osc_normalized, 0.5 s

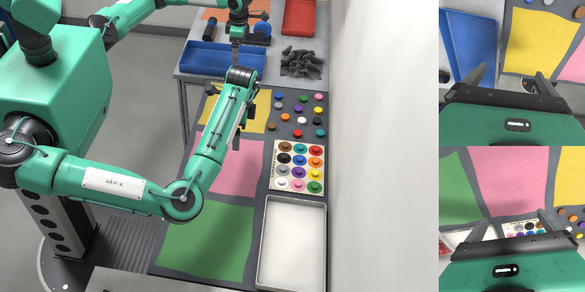R 553 113 173, 0 0 -100, 0 100 0, 110. L 485 513 185, 0 0 -100, 0 -100 0, 110. Base. Camera 657 -749 1092, -12 65 -75, 98 18 0

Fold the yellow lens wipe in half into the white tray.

[-0.001, -0.002, 0.001, 0.000, 0.000, 0.000, -1.00, 0.000, 0.000, 0.000, 0.000, 0.000, 0.000, -1.00, 0.136, 0.429, -0.004]
